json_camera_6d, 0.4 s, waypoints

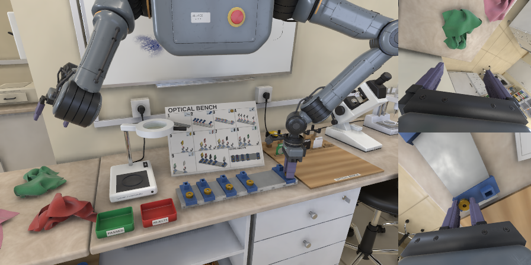R 351 157 935, 1 92 38, 7 -38 92, 25. L -577 -49 936, -55 80 25, -66 -23 -72, 94. Base. Camera 562, -2 -92 -39
{"right": {"position": [0.351, 0.157, 0.935], "rotation": [-0.997, -0.014, 0.071, 0.070, -0.383, 0.921], "gripper": 0.025}, "left": {"position": [-0.577, -0.049, 0.936], "rotation": [0.519, 0.555, -0.650, -0.656, -0.229, -0.719], "gripper": 0.094}, "base": [0.000, 0.000, 0.000]}

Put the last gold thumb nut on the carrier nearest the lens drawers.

{"right": {"position": [0.351, 0.157, 0.935], "rotation": [-0.991, -0.037, 0.127, 0.131, -0.381, 0.915], "gripper": 0.040}, "left": {"position": [-0.577, -0.049, 0.936], "rotation": [0.519, 0.555, -0.650, -0.656, -0.229, -0.719], "gripper": 0.094}, "base": [0.000, 0.000, 0.000]}
